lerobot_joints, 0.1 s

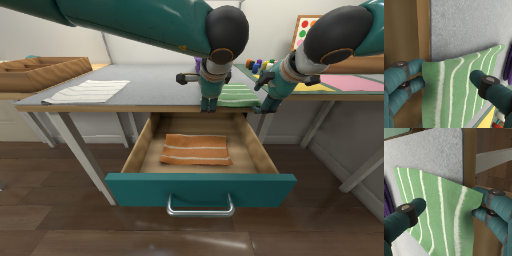R joints 77 65 -75 111 26 -61 -95, 604 -212 804, 71 1 -70, -70 1 -71, 51, tips 0 -35 145, 12 34 146, -12 34 146. L joints 95 24 -85 87 -150 77 96, 605 -46 806, 71 1 -70, 70 -1 71, 51, tips 0 35 145, 12 -34 147, -12 -34 147. Torso joints 426. Base. Head 0 35. Camera 190 0 977, 82 0 -57, 0 -100 0
{"right_j1.pos": 76.9, "right_j2.pos": 64.5, "right_j3.pos": -74.6, "right_j4.pos": 110.7, "right_j5.pos": 25.6, "right_j6.pos": -61.2, "right_j7.pos": -94.7, "right_grip.pos": 41, "right_thumb_x.pos": 0.0, "right_thumb_y.pos": -34.7, "right_thumb_z.pos": 145.3, "right_index_x.pos": 11.5, "right_index_y.pos": 33.7, "right_index_z.pos": 146.4, "right_middle_x.pos": -11.5, "right_middle_y.pos": 33.9, "right_middle_z.pos": 146.4, "left_j1.pos": 95.4, "left_j2.pos": 24.1, "left_j3.pos": -85.3, "left_j4.pos": 86.8, "left_j5.pos": -150.0, "left_j6.pos": 76.9, "left_j7.pos": 96.3, "left_grip.pos": 41, "left_thumb_x.pos": 0.0, "left_thumb_y.pos": 34.5, "left_thumb_z.pos": 145.3, "left_index_x.pos": 11.5, "left_index_y.pos": -33.7, "left_index_z.pos": 146.8, "left_middle_x.pos": -11.5, "left_middle_y.pos": -33.8, "left_middle_z.pos": 146.6, "t1.pos": 426.3, "forward.pos": 0.0, "left.pos": 0.0, "turn_left.pos": 0.0, "pan.pos": 0.0, "tilt.pos": 35.1}

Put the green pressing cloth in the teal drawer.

{"right_j1.pos": 76.6, "right_j2.pos": 64.6, "right_j3.pos": -74.6, "right_j4.pos": 111.0, "right_j5.pos": 25.3, "right_j6.pos": -61.3, "right_j7.pos": -94.5, "right_grip.pos": 34, "right_thumb_x.pos": 0.0, "right_thumb_y.pos": -29.7, "right_thumb_z.pos": 145.3, "right_index_x.pos": 11.5, "right_index_y.pos": 28.7, "right_index_z.pos": 146.4, "right_middle_x.pos": -11.5, "right_middle_y.pos": 28.9, "right_middle_z.pos": 146.4, "left_j1.pos": 95.1, "left_j2.pos": 24.1, "left_j3.pos": -85.6, "left_j4.pos": 87.2, "left_j5.pos": -150.7, "left_j6.pos": 77.2, "left_j7.pos": 96.9, "left_grip.pos": 34, "left_thumb_x.pos": 0.0, "left_thumb_y.pos": 29.5, "left_thumb_z.pos": 145.3, "left_index_x.pos": 11.5, "left_index_y.pos": -28.7, "left_index_z.pos": 146.8, "left_middle_x.pos": -11.5, "left_middle_y.pos": -28.8, "left_middle_z.pos": 146.6, "t1.pos": 426.3, "forward.pos": 0.0, "left.pos": 0.0, "turn_left.pos": 0.0, "pan.pos": 0.0, "tilt.pos": 35.0}
